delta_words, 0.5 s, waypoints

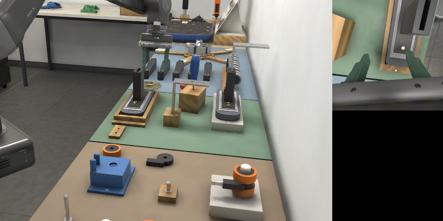R -29 373 1254, -4 97 -24, -99 -6 -9, 66. Base. Camera 1267, 1 40 92, 100 -3 0

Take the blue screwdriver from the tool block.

R right 129 up 92 near 27 tipaway 12 ccw 29 tipleft 2 B500500500
